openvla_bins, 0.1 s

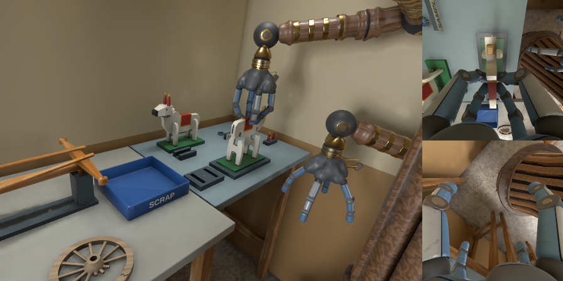R 353 208 860, -11 91 39, -63 24 -74, 195, tips 0 -110 179, 109 0 179, 0 109 179, -109 0 179. L 141 -77 916, -12 91 39, 99 11 4, 22, tips 0 21 178, 20 -3 177, 2 -21 177, -19 3 176. Base. Camera 1273, 11 -91 -39

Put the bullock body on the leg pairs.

128 128 128 128 128 128 255 128 128 128 128 128 128 128 128 128 128 128 128 128 130 129 128 128 128 9 128 128 128 128 128 128 128 128 128 128 128 128 128 128 128
